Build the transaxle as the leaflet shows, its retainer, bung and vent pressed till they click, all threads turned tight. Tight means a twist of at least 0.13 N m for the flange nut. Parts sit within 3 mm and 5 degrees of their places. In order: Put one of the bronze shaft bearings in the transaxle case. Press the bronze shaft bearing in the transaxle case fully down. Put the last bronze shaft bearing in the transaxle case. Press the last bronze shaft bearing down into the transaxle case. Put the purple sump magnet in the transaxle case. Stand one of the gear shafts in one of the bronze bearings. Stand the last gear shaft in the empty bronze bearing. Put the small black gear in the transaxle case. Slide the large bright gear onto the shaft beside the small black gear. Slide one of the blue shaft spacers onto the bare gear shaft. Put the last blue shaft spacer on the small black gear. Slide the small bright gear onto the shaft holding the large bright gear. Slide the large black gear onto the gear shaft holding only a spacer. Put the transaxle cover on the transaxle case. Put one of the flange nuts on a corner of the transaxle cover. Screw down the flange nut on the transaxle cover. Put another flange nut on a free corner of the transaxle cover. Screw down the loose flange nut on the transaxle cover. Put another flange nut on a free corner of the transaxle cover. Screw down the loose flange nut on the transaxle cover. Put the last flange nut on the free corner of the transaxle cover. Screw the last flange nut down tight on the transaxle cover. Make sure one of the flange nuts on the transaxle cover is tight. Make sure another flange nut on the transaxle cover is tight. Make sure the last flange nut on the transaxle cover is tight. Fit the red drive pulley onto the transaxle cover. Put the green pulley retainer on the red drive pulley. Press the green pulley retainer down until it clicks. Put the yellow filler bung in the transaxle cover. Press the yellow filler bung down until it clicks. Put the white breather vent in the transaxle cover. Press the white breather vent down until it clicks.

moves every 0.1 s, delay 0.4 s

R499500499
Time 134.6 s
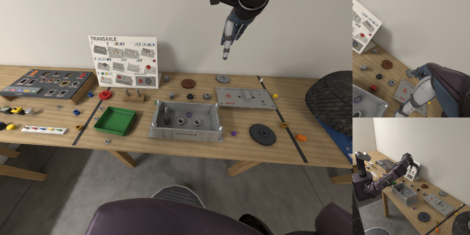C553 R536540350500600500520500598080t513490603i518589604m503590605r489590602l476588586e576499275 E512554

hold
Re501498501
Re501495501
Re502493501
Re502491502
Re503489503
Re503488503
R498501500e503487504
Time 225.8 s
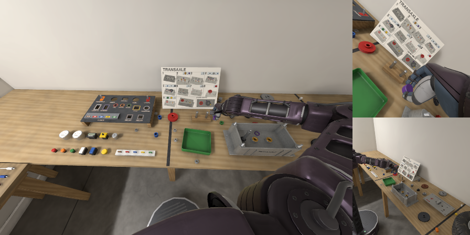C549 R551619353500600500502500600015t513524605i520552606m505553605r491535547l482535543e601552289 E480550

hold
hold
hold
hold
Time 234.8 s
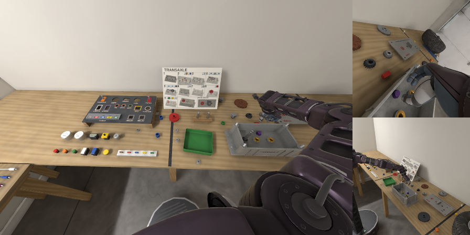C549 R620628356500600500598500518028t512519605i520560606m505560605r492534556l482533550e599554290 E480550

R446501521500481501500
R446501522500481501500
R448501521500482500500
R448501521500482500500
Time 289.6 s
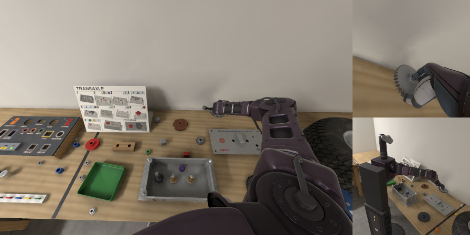C549 R566645384507599511551487585020t513520604i512566605m505538553r492535547l482535543e576566311 E480550

R499477499
R499484499
R499490498
R499493498
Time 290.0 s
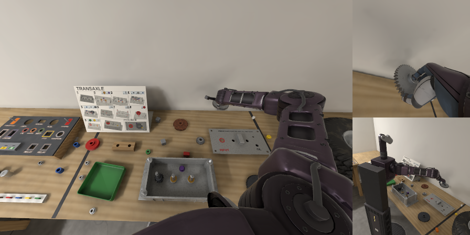C549 R566627384507599511551487585020t513520604i512566605m505538553r491535547l482535543e583557308 E480550

hold
hold
hold
B499502500
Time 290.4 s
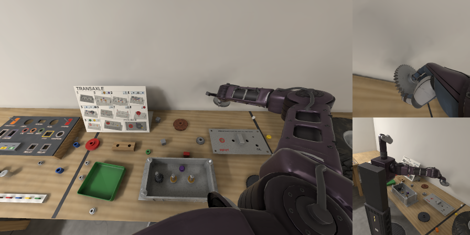C549 R566623384507599511551487585020t513520604i512566605m505538553r491535547l482535543e585555306 E480550

B498507500
B496515500
B494523500
B491531500
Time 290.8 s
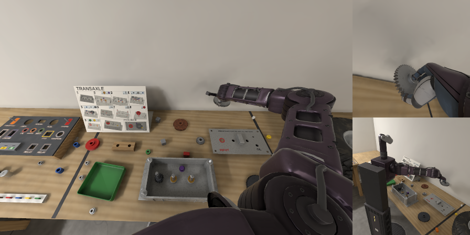C549 R566622384507599511551487585020t513520604i512566605m505538553r491535547l482535543e585555306 E480550

B489538500
B487544500
B486550500
B484555501
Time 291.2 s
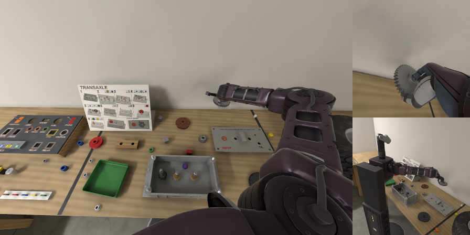C549 R565623384506599511551488585020t513520604i512566605m505538553r491535547l482535543e586555307 E480550

B483560501
B482563500
Rt503540480r500501500 B481567500
B481569500
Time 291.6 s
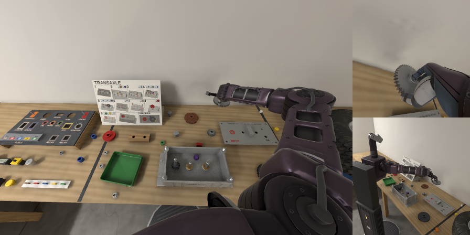C549 R565622384506599511551488585020t513520604i512566605m505538553r491535547l482535543e587555308 E480550

B481569501
B481568500
B480568500
Rt509539481i508451475 B481566500
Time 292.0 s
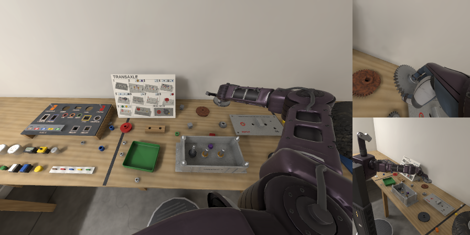C549 R565622384507599511551488585020t511520604i512566605m505538553r491536547l482535543e588555308 E480550

B482563501
B483560501
B485554500
B486548500
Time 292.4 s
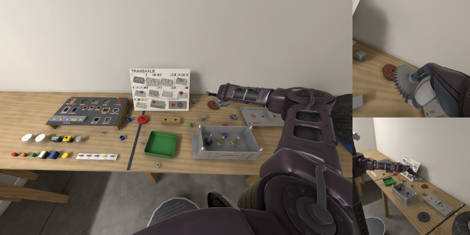C549 R566622384507599511551487585019t508520603i513567605m505538553r491536547l482535543e588555309 E480550

B488543500
B490537500
B492529500
B493521500
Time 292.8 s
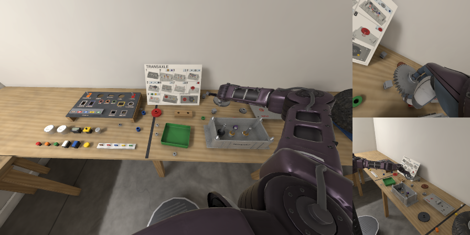C549 R566622385507599511551487585019t511520604i513567605m505538553r491536547l482535543e588555309 E480550

B496513500
B498506500
hold
hold
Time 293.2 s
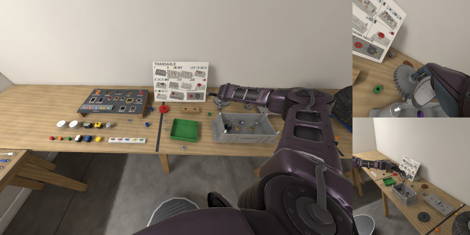C549 R566622385507599511551487585019t511520604i513567605m505538553r491536547l482535543e587555308 E480550

hold
Rt508540480
hold
hold
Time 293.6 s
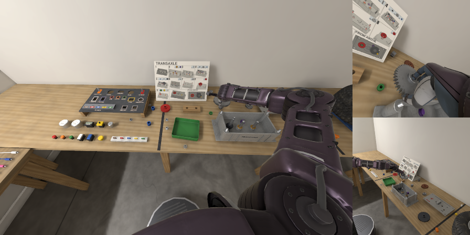C549 R566623384507599511551488585019t511520604i513567605m505538553r491536547l482535543e585555306 E480550

hold
R507495491
R515493483
R526491473
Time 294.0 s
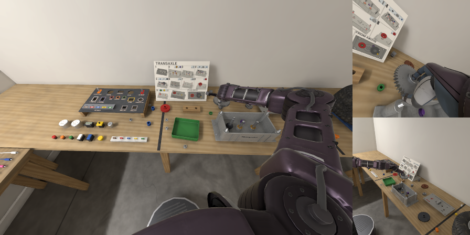C549 R566622384507599511551487585020t513520604i513566605m505538553r491536547l482535543e585555307 E480550

R532490468
R535490465
R536491464
R536495463
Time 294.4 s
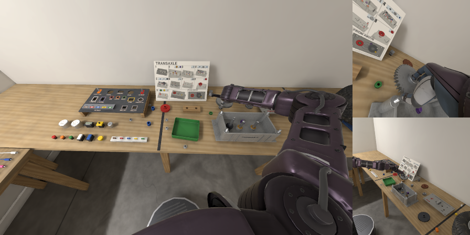C549 R570621380507599511551487585019t514520604i513566605m505538553r491536547l482535543e589554303 E480550

R535499465t503539480
R528507472
R521514479
R510519488
